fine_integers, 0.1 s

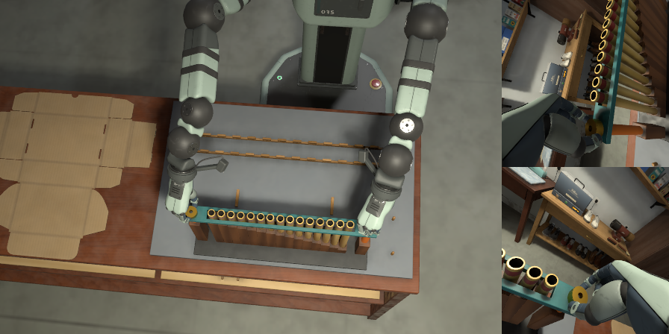R 698 -324 257, 6 14 -99, 95 -32 1, 11, tips 13 23 104, 13 56 105, 5 37 56, -8 34 49. L 697 96 258, 13 21 -97, -86 50 0, 10, tips 13 -24 104, 12 -57 105, 6 -37 54, -8 -34 49. Base. Camera 1066 -75 1664, -33 -8 -94, -10 99 -5
69776,-32399,25685,-24816,-17782,-2023,1115,1301,2293,10396,1291,5636,10482,497,3701,5587,-817,3388,4943,69726,9564,25838,-14531,25320,1750,1041,1261,-2403,10376,1222,-5726,10517,573,-3683,5392,-811,-3421,4873,0,0,0

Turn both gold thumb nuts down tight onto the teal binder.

69575,-32521,25647,-27123,-12395,-4310,0,1501,3593,9996,1491,4336,10082,496,3702,5456,-817,3488,4743,69469,9306,25928,-8819,26240,1651,0,1302,-3739,9974,1522,-4126,10017,573,-3783,5292,-811,-3521,4773,-2,-2,-1
